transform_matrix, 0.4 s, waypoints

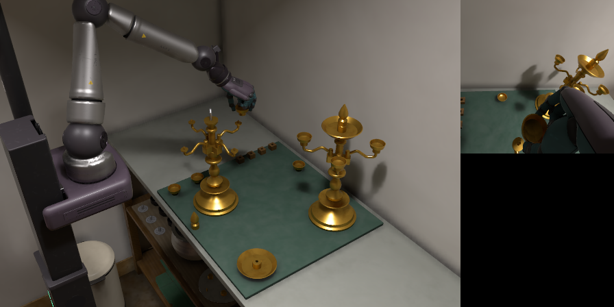R 588 15 359, 10 14 -98, 80 -59 0, 25, tips 15 19 124, 15 71 125, 7 45 64, -10 42 58, -22 41 52. Base. Camera -218 -1239 1258, 42 69 -59, 85 -53 -3
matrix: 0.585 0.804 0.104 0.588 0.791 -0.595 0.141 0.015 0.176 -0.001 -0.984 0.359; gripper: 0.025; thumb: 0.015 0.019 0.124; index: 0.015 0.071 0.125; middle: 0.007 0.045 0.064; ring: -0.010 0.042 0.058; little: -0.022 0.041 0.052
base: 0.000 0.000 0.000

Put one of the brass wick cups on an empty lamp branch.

matrix: 0.562 0.821 0.100 0.582 0.808 -0.571 0.144 0.014 0.175 0.000 -0.985 0.344; gripper: 0.009; thumb: 0.015 0.026 0.123; index: 0.016 0.064 0.124; ring: -0.011 0.042 0.057; little: -0.021 0.041 0.052
